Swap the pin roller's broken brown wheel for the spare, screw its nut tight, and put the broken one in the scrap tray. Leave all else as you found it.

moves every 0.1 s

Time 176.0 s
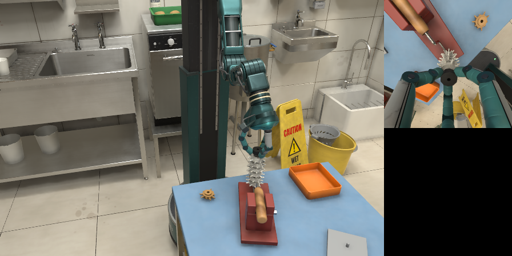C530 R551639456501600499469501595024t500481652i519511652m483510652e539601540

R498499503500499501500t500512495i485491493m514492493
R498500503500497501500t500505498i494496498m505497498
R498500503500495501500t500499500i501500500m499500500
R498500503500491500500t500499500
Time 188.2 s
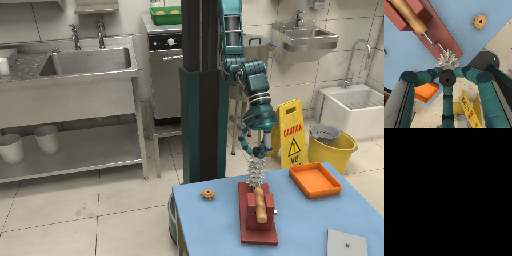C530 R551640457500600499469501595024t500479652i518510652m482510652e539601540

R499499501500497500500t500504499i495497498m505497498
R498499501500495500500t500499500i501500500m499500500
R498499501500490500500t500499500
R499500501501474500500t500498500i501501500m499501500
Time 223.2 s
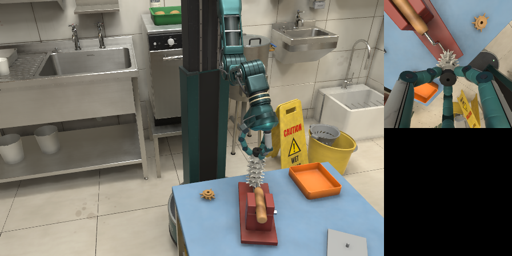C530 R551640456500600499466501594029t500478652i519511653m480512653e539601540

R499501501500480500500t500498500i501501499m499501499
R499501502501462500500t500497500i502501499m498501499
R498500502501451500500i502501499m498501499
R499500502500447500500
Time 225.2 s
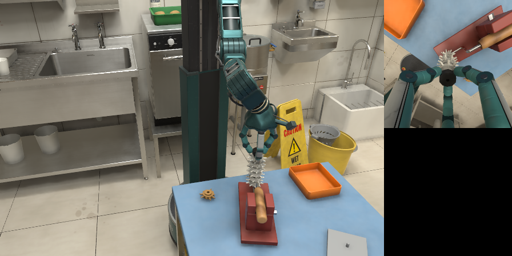C530 R551640456500600500408500461028t500477653i519511653m480512653e534580519

R499499504500507500500t500512495i487493493m514492493
R499500503500524500500m514492493
R499499503499542500500
R499499503499551500500t500511495i488493494m514492493
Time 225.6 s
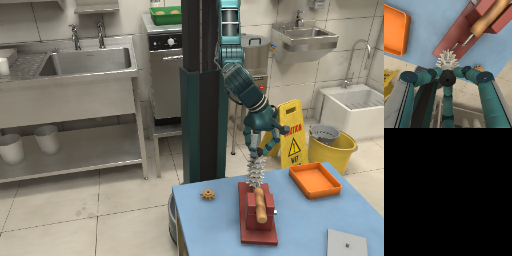C530 R551640456499600500400499504025t500479652i517510651m481511652e534587525

R499500502499553500500t500513495i486492493m516491493
R500500502499553500500t500514494i484491492m517490491
R500500502499553500500t500515493i484490491m518489490
R500500501500554499500
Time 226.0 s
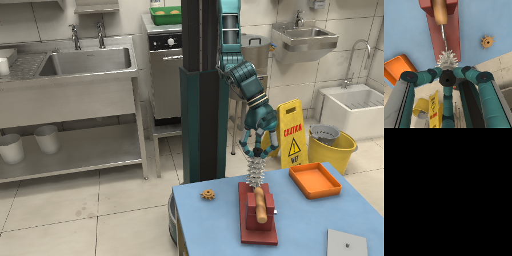C530 R551640456500600500434499575025t500479652i517510651m482511652e536598536

R500500501499551499500
R500499501499533500500
R500499500499512500500
hold
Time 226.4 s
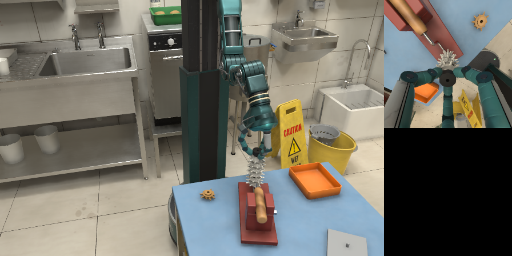C530 R551640456500600500469500595025t500479652i517510652m482511652e539601540

R500499500500500500500
hold
Rt500512495i487492493m515491492
R500499500500499500500t500504499i495497498m506497498
R500499501500497500500t500499500i501500500m499500500
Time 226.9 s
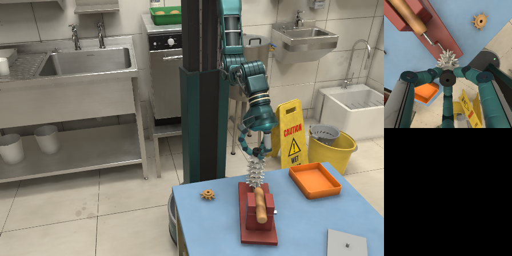C530 R551640456500600500469500595025t500479652i518510652m481511652e539601540

R499500501500495500500t500499500
R499500501500491500500t500498500i501501500m499501500
R499500501501475500500t500498500i501501500m499501500
R499501502501458500500i501501499m498501499
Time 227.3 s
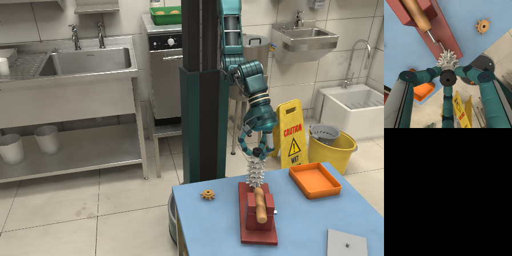C530 R551640456500600500458500591030t500477652i520512652m479512652e538600538

R499501502500449500500
R499500502500447500500t500499500i502501500m499501500
R499499502500447499500t500498500
R499499503501447499500i502501501
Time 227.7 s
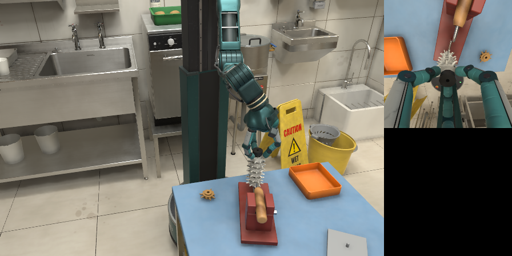C530 R551640456499600500407499537033t500475652i521512652m478513652e534593530

R500499504501449499500m499500500
R500498504500452499500
R500498504500466499500
R500498505500485500500
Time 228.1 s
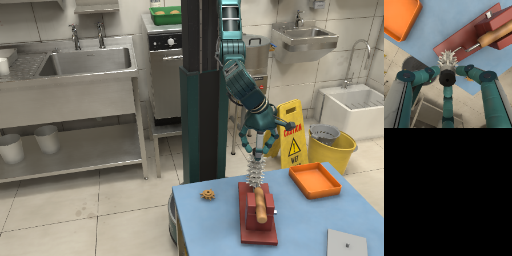C530 R551640456500600500408500461036t500474652i522513652m477513652e534581519

hold
hold
hold
hold
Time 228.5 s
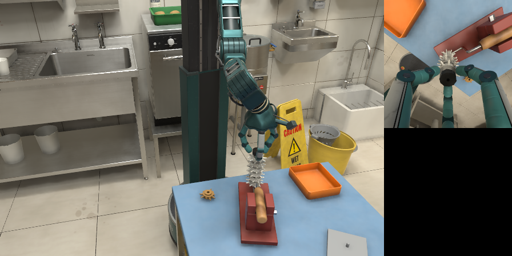C530 R551640456500600500409500459036t500474652i522513652m477513652e534580519

Rt500503500i497499500m502499500
Rt500505500i496498500m503498500
Ri496498500
Rt500505500i496498500m503498500
Rt500499500i499500500m503498500
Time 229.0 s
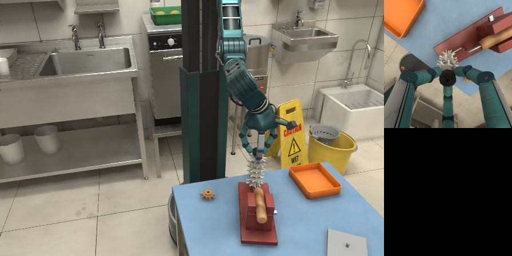C530 R551640456500600500409500459028t500478653i519511653m480512652e534580519

Rt500499500m504498501
Rt500510496i488493494m510494495
Rt500524488i472484482m526485483
R500499504500505500500t500529484i467481476m531482476
R500499503500523500500
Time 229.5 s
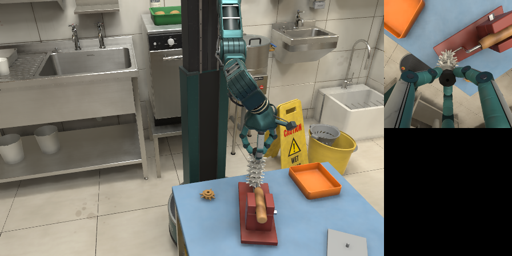C530 R551640456500600500408500460024t500479652i517510652m483510652e534580519

R499499503500542500500m530483478
R499500502499551500500t500529483i467481475m532482476
R499500502499554500500
R500500502499556500500
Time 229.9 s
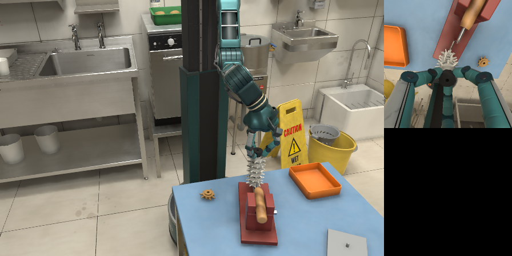C530 R551640456499600500402499520023t500479652i517510651m483510651e534593530

R500500501499556500500t500532480i464479471m535480471
R500500501499556499500t500536477i462478467m538478467
R498500501499554500500t500535476i457476461m539477465
R499500503500536500500t500532478i459477462
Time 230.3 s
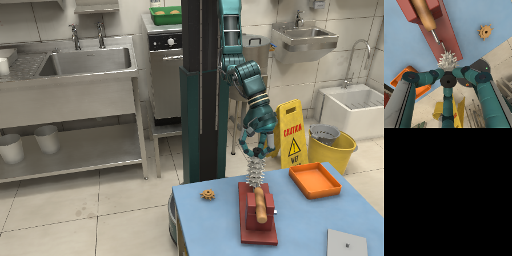C530 R550640455500600500456500590023t500484650i515509651m478513652e538600539

R501500505500515500500t500530480i461478464m544474463
Rt500528481i460478463m546474460
Rt500525483i459478463m547473457
Rt500521487i464481472m541477468
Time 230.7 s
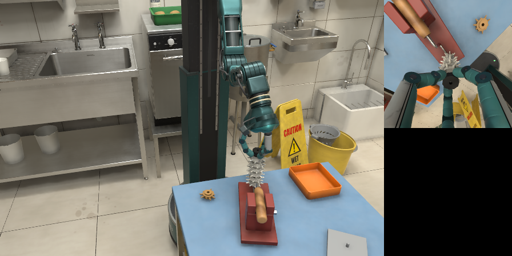C530 R551640454500600499467501595021t500487649i517510652m478513652e539601539

Rt500508496i484492492m518490492
Rt500499500i499500500m500500501
Ri501500500m499501500
Rt500499499
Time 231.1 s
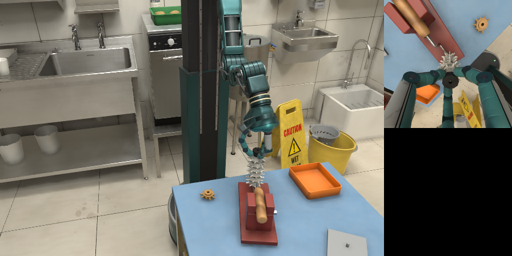C530 R551640455500600499468501595025t500485650i518511652m477514654e539601539

Rt500499499i500500499m499501499
Rt500499499i501501499m497502500
hold
Rt500501498m499500500
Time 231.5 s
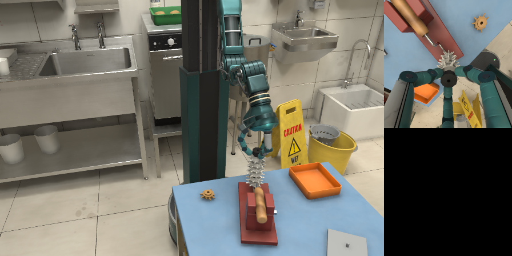C530 R551640456500600499469501595031t500481650i520512652m475515653e539601540

Rm502499500
R499499503t500502499m502499500
R499490503
R499480503t500503499
R496473503497500500500
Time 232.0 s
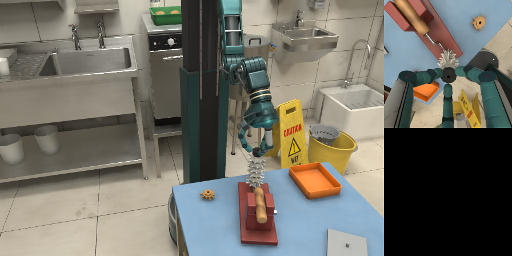C530 R551636456500600500468500595030t500481649i521512652m476514653e539600539

R492472502494500500500t500498501i501501500
R486478502489500500500t500494503
R482486502484500500500t500493503i502501501m501500500
R480490502482500501500t500495502
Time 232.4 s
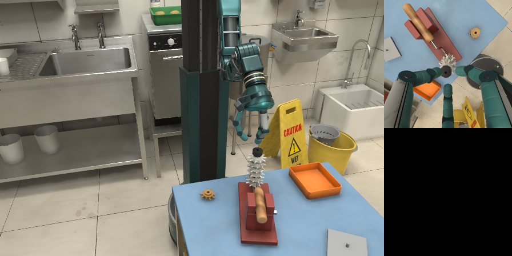C530 R546626456499599483468516594034t500477651i522513652m476514653e537604543

R479492502482500501500t500497501
R477496502483500500500t500498501
R475501501485499500500
R471512500491499501500
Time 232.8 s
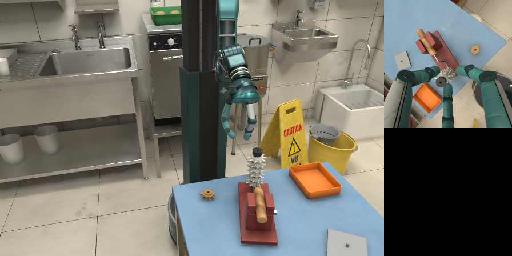C530 R537624455498591459467538586036t500474652i523513653m476514653e534610555

R468524499
R470535498506500500500
R473542498513500499500
R477543497517500499500
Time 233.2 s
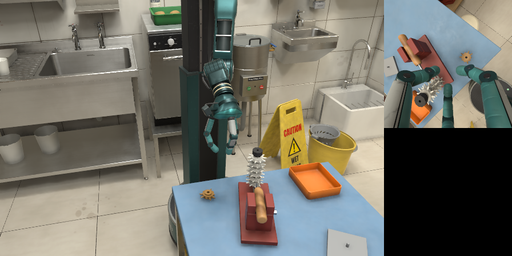C530 R525635455498593463467535588036t500474653i523513653m476514653e529609555

R479543497518500500500
R481540498517500500500
R482537500516500500500
R486529501513500500500
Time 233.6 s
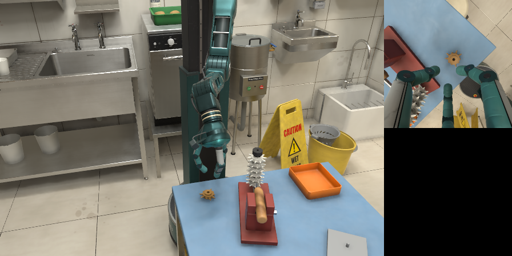C530 R516656454499600491467508594036t500474653i523513653m476514653e524602543

R490520501509500500500
R495510502
R498502502501500500500
hold
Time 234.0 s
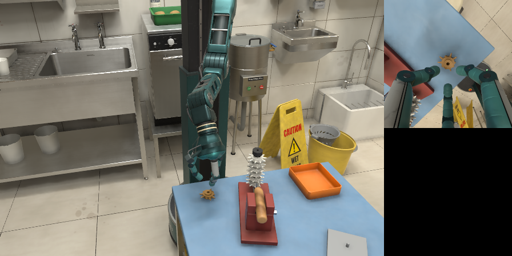C530 R513662454500600500467500594036t500474653i523513653m476514653e522598538

hold
R500500503
hold
R499501502t500502500i499499500m502499500
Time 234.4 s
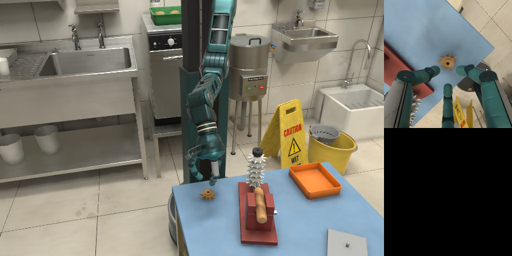C530 R513661454500600500467500594036t500474653i523513653m476514653e522598538

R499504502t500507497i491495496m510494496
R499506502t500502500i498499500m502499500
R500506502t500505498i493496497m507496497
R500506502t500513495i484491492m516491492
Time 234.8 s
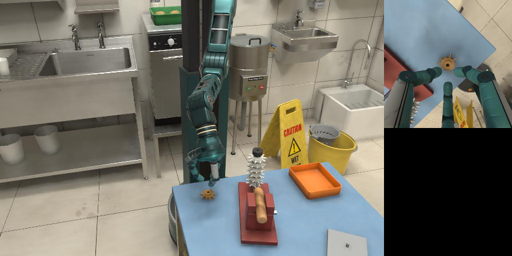C530 R513663454500600500467500594026t500478652i518511651m482511652e522598537

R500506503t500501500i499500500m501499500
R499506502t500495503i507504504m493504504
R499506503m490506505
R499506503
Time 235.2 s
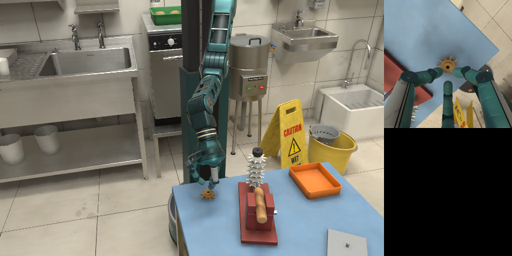C530 R513667454500600500467500594024t500479652i518510652m482510652e522598537

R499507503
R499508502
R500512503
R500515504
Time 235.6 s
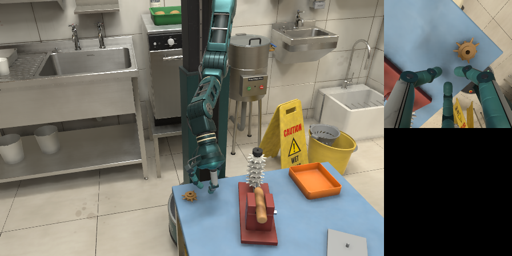C530 R513671454500600500467500594027t500478653i519511653m481511652e522596536

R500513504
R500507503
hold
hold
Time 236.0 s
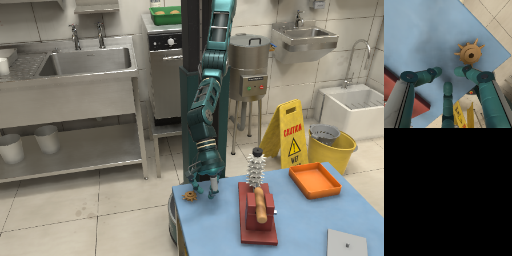C530 R513676454500600500467500594027t500478653i519511653m481511652e521595533

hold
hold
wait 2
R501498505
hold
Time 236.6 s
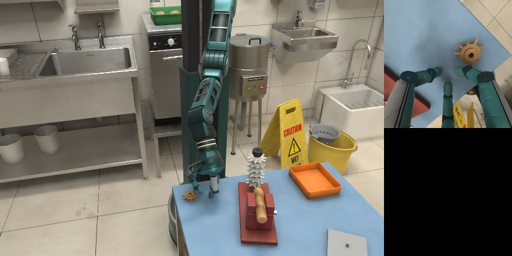C530 R513675454500600500467500594027t500478653i519511653m481511652e521595534

hold
hold
R500488503
R498477503
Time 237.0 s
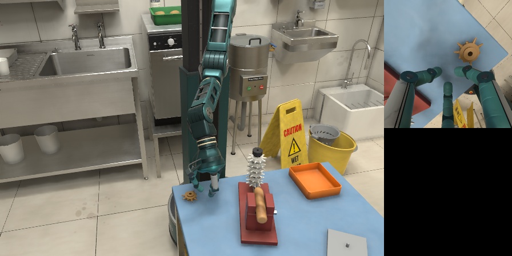C530 R513672454500600500467500594027t500478653i519511653m481511652e522596535

R491469503
R482466501
R475465499
R471467498
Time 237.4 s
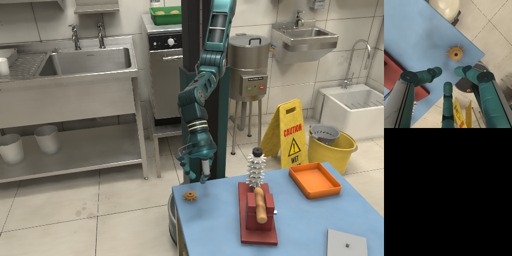C530 R505658453500600500467500594027t500478653i519511653m481511652e519596536

R475475499
R482482500
R491491502
hold
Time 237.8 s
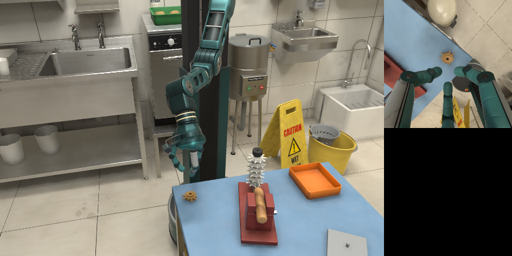C530 R498651452500600500467500594027t500478653i519511653m481511652e515593534

hold
hold
hold
R500505502e501497490
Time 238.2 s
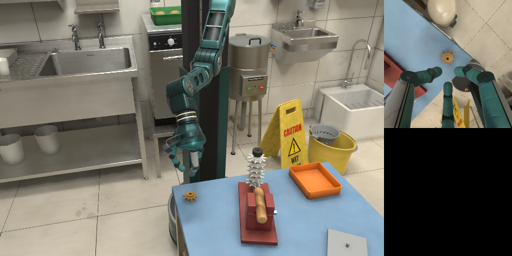C530 R498651452500600500467500594027t500478653i519511653m481511652e515593534

R500513502e501505490
R500520502e501511490
R500521502e501513490
R500517502e501509491
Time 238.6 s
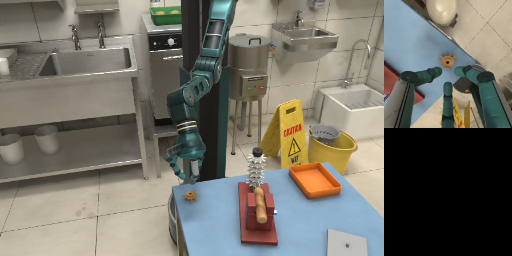C530 R498660452500600500467500594027t500478653i519511653m481511652e515601534

R499509502e501501491
hold
hold
R500500503
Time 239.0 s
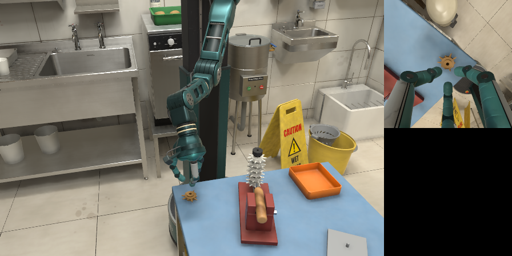C530 R498661452500600500467500594027t500478653i519511653m481511652e515603534

hold
hold
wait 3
R500510502
R500521502500500499500
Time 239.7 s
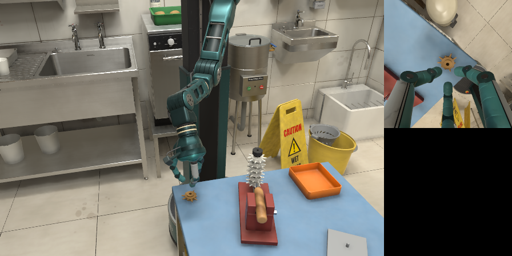C530 R498662452500600500467500594027t500478653i519511653m481511652e515603534

R500526502499499499500
R500525502
R500519503
R500511504
